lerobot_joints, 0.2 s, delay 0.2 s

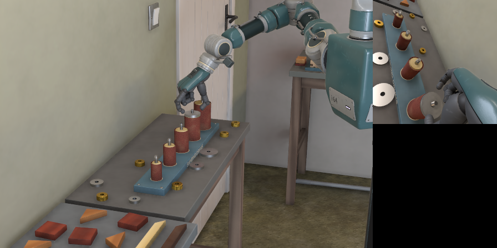R joints 45 108 -61 120 90 -37 5, 397 -409 117, -3 -1 -100, 98 20 -3, 35, tips 15 12 113, 15 81 114, 6 45 64, -10 43 56, -22 41 51. Torso joints 666. Base. Camera 895 1414 752, -24 -91 -34, -97 25 0
{"j1.pos": 45.0, "j2.pos": 108.3, "j3.pos": -60.5, "j4.pos": 119.9, "j5.pos": 90.4, "j6.pos": -36.6, "j7.pos": 5.5, "grip.pos": 37, "thumb_x.pos": 14.9, "thumb_y.pos": 12.5, "thumb_z.pos": 113.2, "index_x.pos": 15.4, "index_y.pos": 81.1, "index_z.pos": 114.1, "middle_x.pos": 6.1, "middle_y.pos": 44.6, "middle_z.pos": 63.5, "ring_x.pos": -10.2, "ring_y.pos": 42.7, "ring_z.pos": 56.4, "little_x.pos": -21.8, "little_y.pos": 41.2, "little_z.pos": 51.5, "t1.pos": 666.3, "forward.pos": 0.0, "left.pos": 0.0, "turn_left.pos": 0.0}

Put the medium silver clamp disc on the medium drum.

{"j1.pos": 45.8, "j2.pos": 102.6, "j3.pos": -55.2, "j4.pos": 123.9, "j5.pos": 91.3, "j6.pos": -41.8, "j7.pos": -2.4, "grip.pos": 39, "thumb_x.pos": 14.9, "thumb_y.pos": 10.5, "thumb_z.pos": 113.2, "index_x.pos": 15.4, "index_y.pos": 83.1, "index_z.pos": 114.1, "middle_x.pos": 6.1, "middle_y.pos": 43.6, "middle_z.pos": 72.3, "ring_x.pos": -10.2, "ring_y.pos": 40.2, "ring_z.pos": 63.9, "little_x.pos": -21.0, "little_y.pos": 39.6, "little_z.pos": 57.8, "t1.pos": 666.3, "forward.pos": 0.1, "left.pos": 0.1, "turn_left.pos": 0.0}
